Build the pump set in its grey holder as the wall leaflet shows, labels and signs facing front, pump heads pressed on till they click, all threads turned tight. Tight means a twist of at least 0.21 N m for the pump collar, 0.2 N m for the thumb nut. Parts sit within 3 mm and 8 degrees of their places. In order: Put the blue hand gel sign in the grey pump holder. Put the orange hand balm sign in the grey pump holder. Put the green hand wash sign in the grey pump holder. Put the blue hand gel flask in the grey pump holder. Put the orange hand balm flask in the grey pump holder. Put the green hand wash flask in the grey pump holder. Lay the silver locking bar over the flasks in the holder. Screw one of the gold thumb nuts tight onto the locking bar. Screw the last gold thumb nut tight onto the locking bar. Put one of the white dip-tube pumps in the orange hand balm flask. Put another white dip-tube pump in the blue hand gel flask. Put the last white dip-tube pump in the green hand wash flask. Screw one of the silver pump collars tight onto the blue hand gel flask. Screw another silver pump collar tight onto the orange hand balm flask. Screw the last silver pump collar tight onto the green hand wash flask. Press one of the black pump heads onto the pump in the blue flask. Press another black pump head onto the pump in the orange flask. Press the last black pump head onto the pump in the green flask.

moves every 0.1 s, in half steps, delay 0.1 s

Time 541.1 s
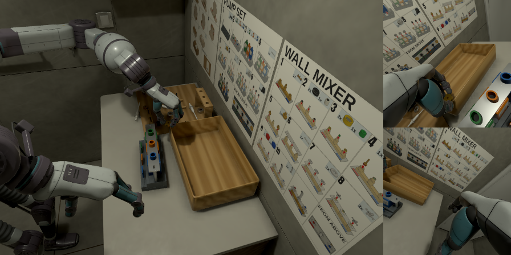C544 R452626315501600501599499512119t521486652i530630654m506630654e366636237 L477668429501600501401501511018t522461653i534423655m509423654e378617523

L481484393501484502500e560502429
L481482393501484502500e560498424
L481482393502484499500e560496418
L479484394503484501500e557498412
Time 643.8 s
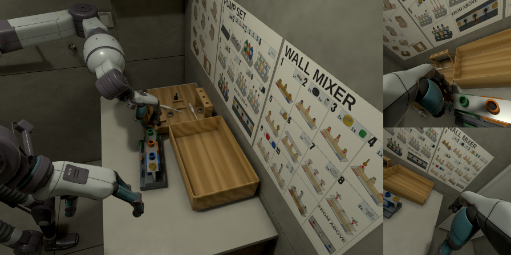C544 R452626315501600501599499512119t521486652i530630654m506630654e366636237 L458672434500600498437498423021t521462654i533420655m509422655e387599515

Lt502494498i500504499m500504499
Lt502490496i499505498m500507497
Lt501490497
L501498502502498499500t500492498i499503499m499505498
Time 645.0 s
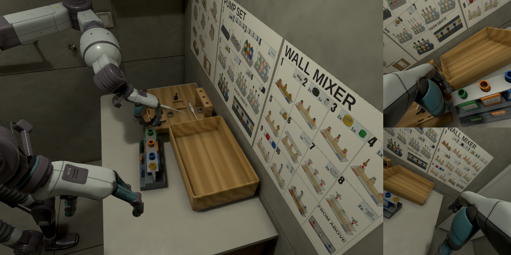C544 R452626315501600501599499512119t521486652i530630654m506630654e366636237 L458672434499600502402500482018t522460653i534422654m509423654e373592529

L501496502495586498500t499490497e449478540
L501496502496576500500
L502496499496544500500t499494499i500503499m500503499
L502498499496488500500t500499500i500501500m500501500e494536507
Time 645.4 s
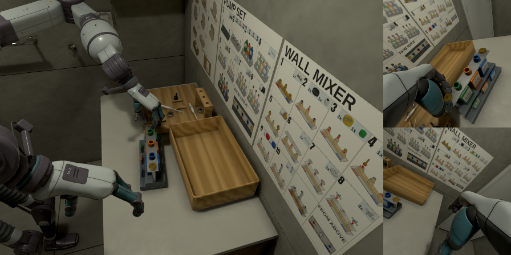C544 R452626315501600501599499512119t521486652i530630654m506630654e366636237 L458672434500600502408499540018t522460653i534422655m509423654e366589535

L500498500498440501500t500501500i500499500m500499500
L500500500501414502500
L499500498503402501500t501501500i500499500m500499500
L500504496503394501500t501501500i500499500m500499500e573514436
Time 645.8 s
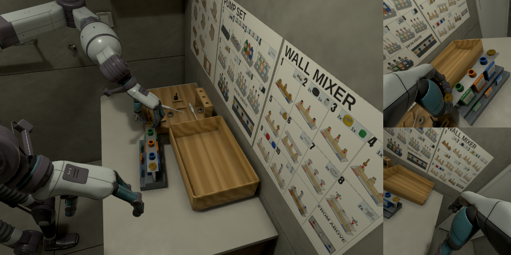C544 R452626315501600501599499512119t521486652i530630654m506630654e366636237 L458671434499600500400499507021t521462653i534420655m509422655e369595533

L500504496503388501500t501503500i500497500m500497500
L500502496504384500500t500501500i500501500m500504500e588514408
L501502497505382502500i500501500m500505500e585508401
L500498496505424502500i500501500e559480427
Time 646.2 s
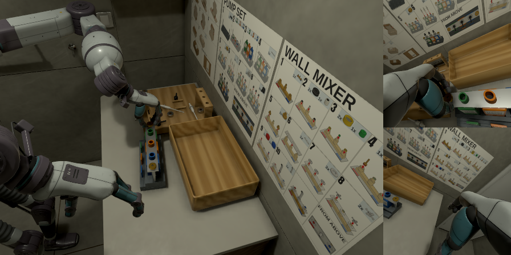C544 R452626315501600501599499512119t521486652i530630654m506630654e366636237 L458672434500600498424498435025t522464653i534418655m509420655e384599520

L501498497505512502500t500499500i500501500m500501500
L498500501504582500500t500494499i499503499m500503498
L495500504499612498500t501490498i499505499m500506497
L494498502497614499500t501488497i499505498m500506497e417492587
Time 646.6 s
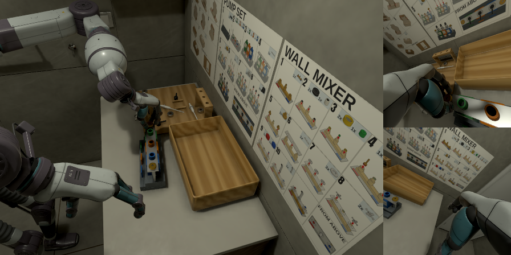C544 R453626314501600501599499512119t521486652i530630654m506630654e366636237 L459672433499600500428500431021t522464653i534421655m509423655e386595517

L499498503497612499500t500490497
L500498500497604497500t499490497i499506498m500507497e427490564
L500496500495592498500i499506499
L500496500495580498500t498490498m500506498
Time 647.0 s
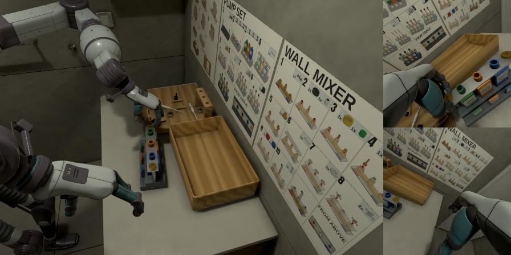C544 R452626315501600501599499512119t521486652i530630654m506630654e366636237 L458672434499600502401499510018t523461653i533422654m509424654e369593533

L500496500495562498500t499493498i500504499m500504498
L499496498496508500500t500498499i500501499m500501499
L499498498496454501500t501500500i500499500m500500499
L499500498498422501500t501501500m500499500
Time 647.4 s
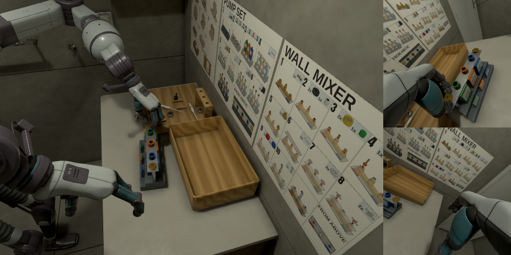C544 R452626315501600501599499512119t521486652i530630654m506630654e366636237 L458672434500600501408499539019t522461653i534421654m509423654e366593536

L499500498501408502500t501501500i500499500
L501502497503398501500t501501500i500499500m500499500e569508440
L501502497504390500500t500502500i500498500m500499500
L501502497505386502500t499499500i500499500m500501500e589510410
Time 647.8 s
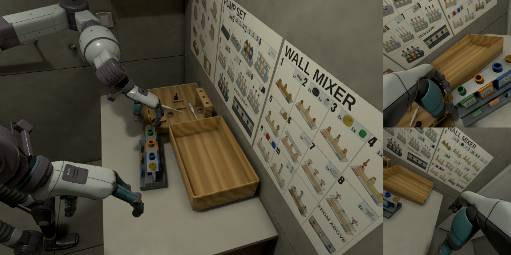C544 R452626315501600501599499512119t521486652i530630654m506630654e366636237 L458672434499600499402499479022t523463653i534420654m509421655e374597529

L500504496505384502500t499497500i500501500m500502500
L500500496505398502500t499492498i499504499m500504498e576492409
L501498497505474502500t501489497i499506499m500505498e527464465
L500496500504558500500
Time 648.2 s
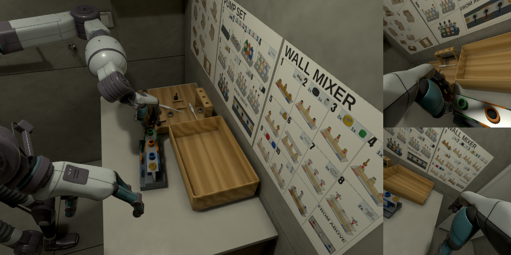C544 R452626315501600501599499512119t521486652i530630654m506630654e366636237 L458672433500600498446498416020t521462653i534420654m509422654e389599513

L495498504502604499500t502491498m500507498
L498498505499614498500
L500498504497612499500e415496584
L501498502497608497500t499492498m499505498
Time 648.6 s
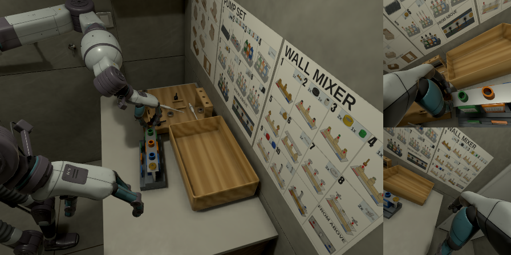C544 R452626315501600501599499512119t521486652i530630654m506630654e366636237 L458672434499600502406499467018t523461653i533421654m509423654e376594527

L501496502495598498500e433490557
L501498502495586498500
L501496502496574500500t499492498m500504498
L500496500496530500500t499497499i500501499m500502499
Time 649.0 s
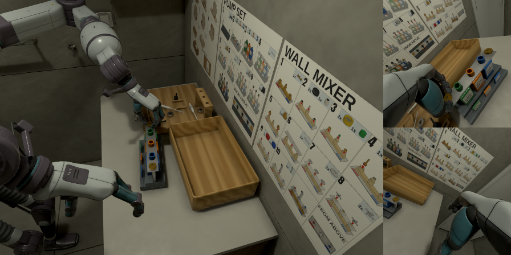C544 R452626315501600501599499512119t521486652i530630654m506630654e366636237 L458672434500600502405499532018t523461653i533422654m508423654e366593535

L500498500496472500500t500501500i500501500m500501500
L499500498498432501500i500499500m500499500
L501500497501414502500t501501500
L499502498503402501500t501501500i500499500m500499500
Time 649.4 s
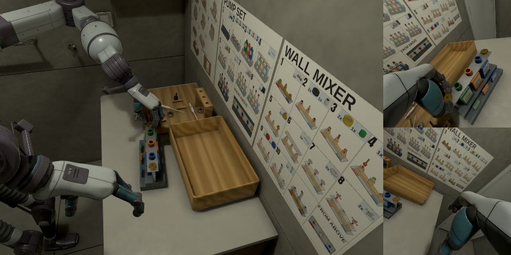C544 R452626315501600501599499512119t521486652i530630654m506630654e366636237 L458672434499600500401499512021t522462653i534421654m509421655e370595533

L502502499504392500500t501502500i500498500m500499500e576510433
L501502497504388500500t499502500i500499500m500501499
L502500495505384502500t498497500m500504499e587512407
L500502496506384504500m500505500e584502399
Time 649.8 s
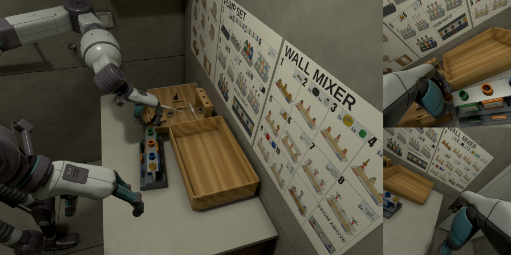C544 R452626315501600501599499512119t521486652i530630654m506630654e366636237 L458672434500600498420499440024t523464653i534419654m509421654e385599519

L500500496505440502500e549474439
L499502498504530500500t501499500i500501500m500500499
L499500503502592499500t502495499i500503500m500503498
L497500503500614500500t502491497i499505499m500505497
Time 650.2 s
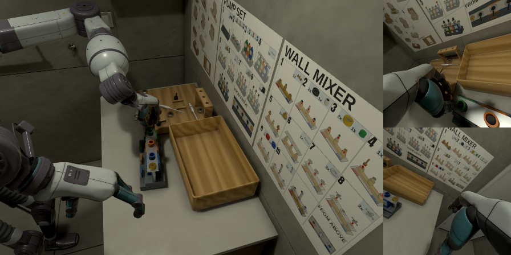C544 R453626314501600501599499512119t521486652i530630654m506630654e366636237 L458672433499600500432499427021t521462653i534419654m508422654e385595518

L499498503499614498500t501490497e418494585
L501498502497610497500t500490498i499505499m500506498
L502496499495602498500t499491498e427490564
L500496500495588498500
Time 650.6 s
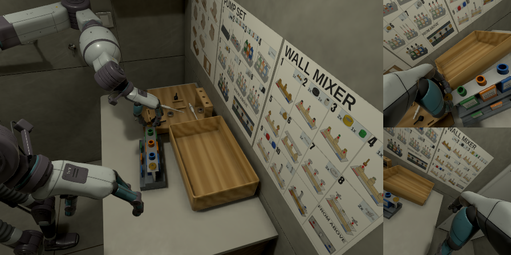C544 R452626315501600501599499512119t521486652i530630654m506630654e366636237 L458672434499600502401499488018t523461653i533421654m508423654e374594529

L500496500496578500500
L502498499496552500500t500494498i500502499m500504498
L501498497496496500500t500499500i500501500m500501500
L499498498498446501500t500501500i500499500m500499500
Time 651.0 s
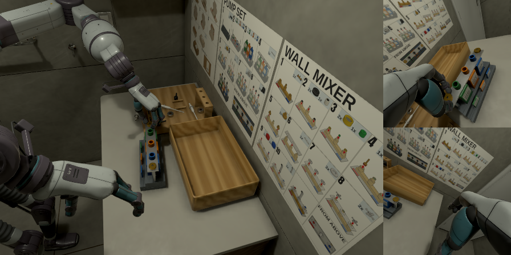C544 R452626315501600501599499512119t521486652i530630654m506630654e366636237 L458672434500600501409499541018t522461653i533421654m508424654e366593535

L499498498500418500500
L499500498503404501500t501501500i500499500m500499500
L501504497503396501500t501501500i500499500e570510439
L501502497503390501500t501503500i500497500m500497500
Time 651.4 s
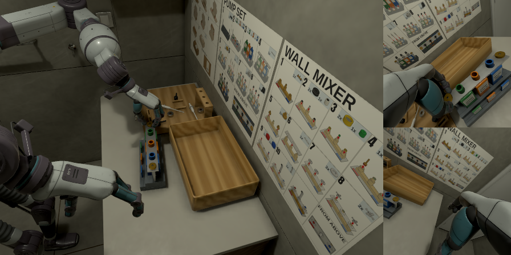C544 R452626315501600501599499512119t521486652i530630654m506630654e366636237 L458672434499600500400499493021t522462653i533420655m508421655e371596531

L501502497504384500500t500498500i500503500m501500500e586512409
L501502497505382502500t499500500i500505500e586512403
L500498496505396502500t499500500m500501500e575488407
L501500497505438502500t500499500i500501500
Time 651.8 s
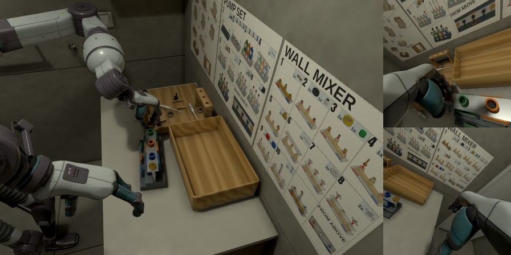C544 R452626315501600501599499512119t521486652i530630654m506630654e366636237 L458672434500600497435498424022t522463653i534421655m509420655e387598516

L500498500507476501500t501494499i499502499m500503499
Lt501490498i499504498m500505498
hold
L499498503500514500500i499505499e493488509
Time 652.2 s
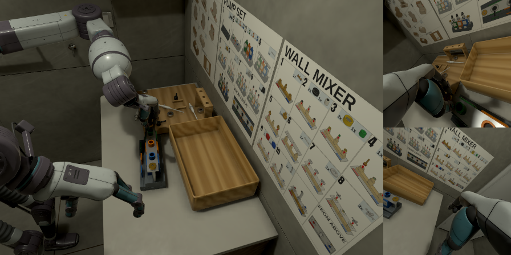C544 R452626315501600501599499512119t521486652i530630654m506630654e366636237 L458672433500600500458500409019t522461653i534422654m509422654e393597508

L501498502500554500500t500491498i499505499m500504499
L501498502500592500500t500491497m500504498e446474569
L499498503497612499500e427478586
L500498504497616497500t501490497e416484590
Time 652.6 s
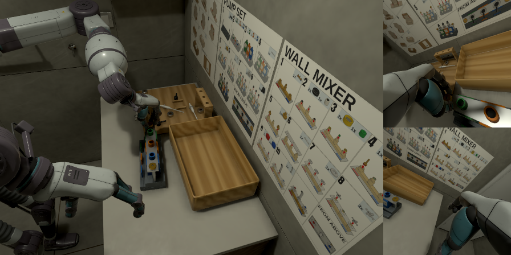C544 R452626314501600501599499512119t521486652i530630654m506630654e366636237 L458672433499600501431500428018t521461653i533423654m509422654e388594515

L500498504495612498500
L501496502495606498500e423494570
L503496501495594498500e439488553
L503496501495580498500e456474535
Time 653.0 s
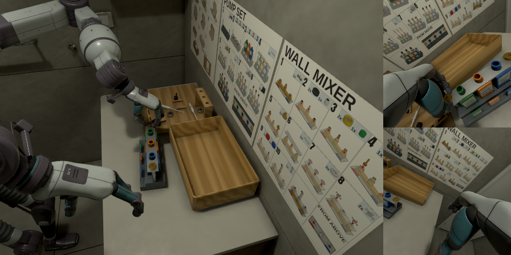C544 R452626315501600501599499512119t521486652i530630654m506630654e366636237 L458672434499600502400499507018t522461653i533423654m509422654e370590532

L503496501495570498500t500491498m500503499
L503496501496524500500t500497500i500502500m500501500e484514513
L503498501497464499500t500500499i500499500m500499500e503546501
L502498499500426500500t500500499
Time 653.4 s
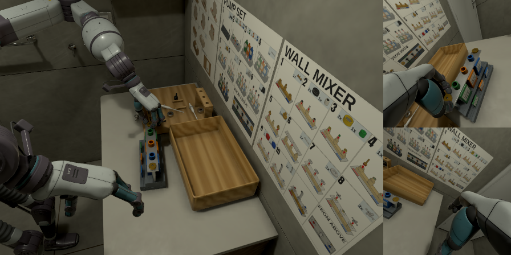C544 R452626315501600501599499512119t521486652i530630654m506630654e366636237 L458672434499600501409499541019t522462653i533423655m509423654e366589535

L502500499500408500500t500500499i500499500m500499500
L501500497503398501500t501500500i500499500m500499500e563510447
L501502497503392501500t501502500i500497500m500497500
L502500495504388500500t500502501i500501500m500500501e586508414
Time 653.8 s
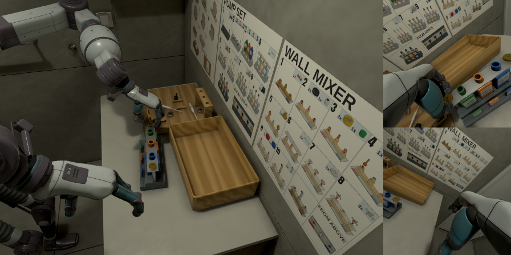C544 R452626315501600501599499512119t521486652i530630654m506630654e366636237 L458672434499600499404499473022t522464653i534421655m509421654e377596526

L501504497505384502500i500501500m500504501
L501500497507388501500i500501500m500504501e581496403
L501498497505456502500m500505500e539470452
L499496498504544500500t500496499i500502499m500502499
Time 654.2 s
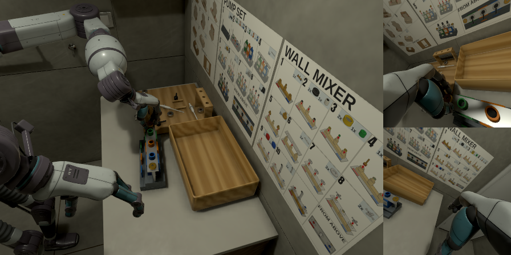C544 R452626315501600501599499512119t521486652i530630654m506630654e366636237 L459672433500600498449499414024t522465653i534421655m509422655e391596511

L497498503502600499500t500492498i500505499m500505497
L494498502499616498500t501488497i499506499m500506497
L498496501497614497500i499505499e415494584
L500498500495608498500i499506498m500505498
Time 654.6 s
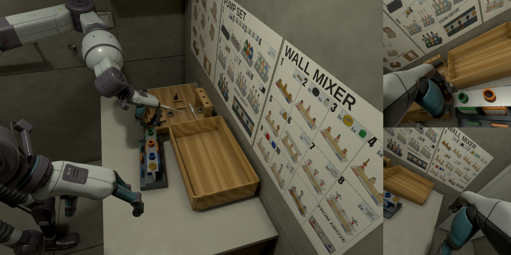C544 R452626315501600501599499512119t521486652i530630654m506630654e366636237 L458672434499600501411500455019t522462653i534423654m509423654e381594522

L503496501495598498500t500491498e430492561
L501498502495586498500
L501496502496578500500t500490498e466488527
L501496502496542500500t500495498i500502499m500502499e480502515
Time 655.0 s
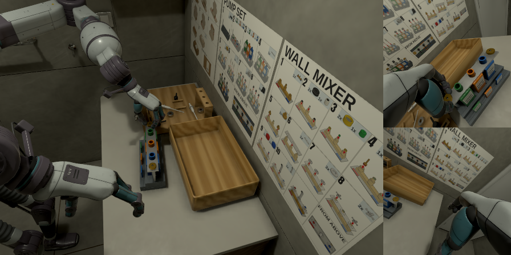C544 R452626315501600501599499512119t521486652i530630654m506630654e366636237 L458672434500600502405499530018t522462653i534424654m509424654e367592535

L502496499496482500500t500501500i500501500m500501500
L500498500498438501500i500499500m500499500
L499500498500416500500m500499500
L499500498503402501500t500501500i500499500m500499500e557510453
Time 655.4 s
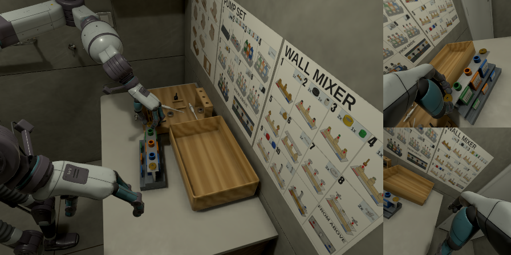C544 R452626315501600501599499512119t521486652i530630654m506630654e366636237 L458672434499600500403499523020t522464653i534423654m509423655e367594534

L501502497503394501500i500499500m500499500
L503502497503388501500t500502500i499498500m500498500e584506419
L501504497505384502500t500497500i500499500m500504500
L501500497505382502500t500495500m500505500e585506401
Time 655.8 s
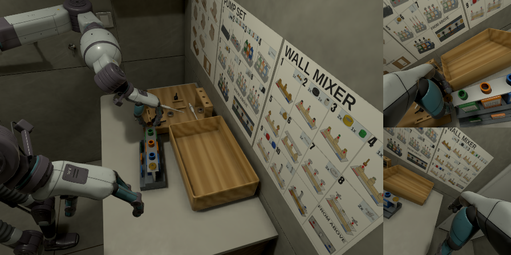C544 R452626315501600501599499512119t521486652i530630654m506630654e366636237 L458672434500600498417499444024t522465653i533421654m509420655e384597519

L499500496505424502500i500499500m500506500e558480429
L499498498504510500500t500498500i500501500m499502499
L498500501503582501500t501495498i499502499m499505497
L497500503500612500500t502491497i499505499m499507496
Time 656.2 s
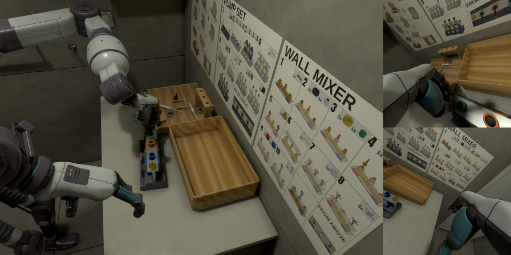C544 R453626314501600501599499512119t521486652i530630654m506630654e366636237 L459672433499600500435499424021t521463653i534421654m509422655e386594516

L499498503497614499500t501490497e418492585
L501498502497610497500
L501496502497602497500t498491498i500504499e426490567
L501496502495590498500
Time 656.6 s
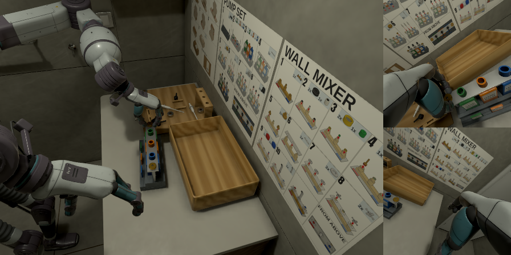C544 R452626315501600501599499512119t521486652i530630654m506630654e366636237 L458672434499600502400499494018t523461653i533422654m508424654e372593531

L503496501495580498500m500505498e458488534
L503496501496562500500t499493498i500502499m500504498
L503496501496508500500t500498500i499500500m500501500e489510509
L502498499496454501500t501500500i500499500m500499500
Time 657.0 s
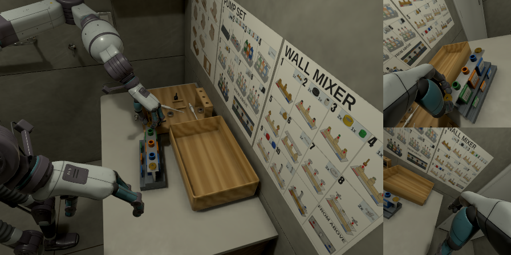C544 R452626315501600501599499512119t521486652i530630654m506630654e366636237 L458672434500600502409499542018t523462653i534423654m509424654e366592535

L500498500498422501500t500500499
L501500497501406502500t500500499i500499500e551510460
L501502497503396501500t500501500i500498500m500499500
L503502497504390500500t500502500i500497500m500498500e582506424
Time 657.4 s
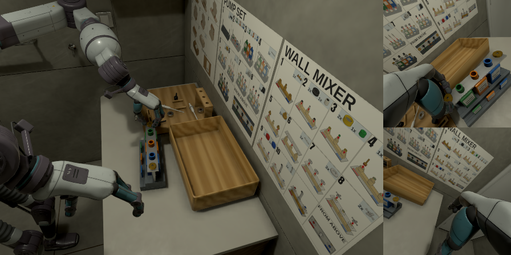C544 R452626315501600501599499512119t521486652i530630654m506630654e366636237 L458672434499600499401499488021t522463653i533421654m509422654e375595529

L501502497505386502500t499502501i500500501m500499500
L501500497505384502500i500503500e586514403
L499502496505398502500i500504500e576490409
L501500497505474502500i500505500e527464465
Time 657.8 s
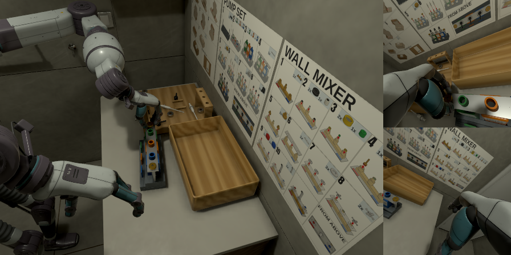C544 R452626315501600501599499512119t521486652i530630654m506630654e366636237 L458672433500600498439499421024t522466653i533421654m509421654e390597512

L500498500504558500500t500497499i500499500
L495498504500604500500t500493499i500500499m500503499
L493500505497614499500t501489497i499502499m500505498
L498498505497612499500t501488497i499505499m500506498e418498585
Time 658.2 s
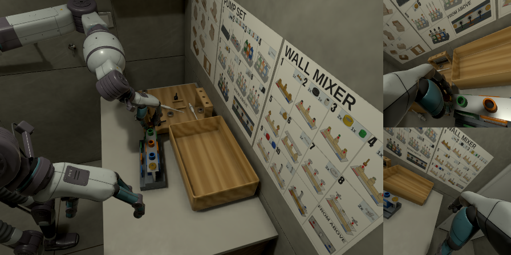C544 R452626315501600501599499512119t521486652i530630654m506630654e366636237 L458672433499600501414499449020t522462653i534422654m509421654e380593523

L501500502497608497500
L503498501495596498500t498491498e434492557
L501496504495584498500
L501498504496574500500t499491498m500504499
